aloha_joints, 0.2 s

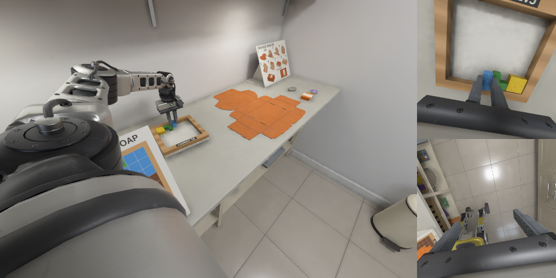R joints -17 136 40 104 -45 92 -142, 367 -255 393, 0 0 -100, 0 -100 0, 110. L joints 76 78 -96 54 -80 72 -124, 369 644 56, 1 -1 -100, -99 15 -1, 18. Torso joints 476. Base. Head 49 42. Camera 95 63 496, 49 56 -67, 75 -66 0
[1.331, 1.368, -1.683, 0.948, -1.392, 1.255, -2.167, 0.16, -0.302, 2.371, 0.698, 1.809, -0.777, 1.603, -2.482, 1.00, 0.476, 0.000, 0.000, 0.000, 0.850, 0.734]

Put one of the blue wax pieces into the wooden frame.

[1.317, 1.363, -1.685, 0.939, -1.383, 1.242, -2.173, 0.00, -0.302, 2.371, 0.698, 1.809, -0.777, 1.603, -2.482, 1.00, 0.477, 0.000, 0.000, 0.000, 0.849, 0.734]
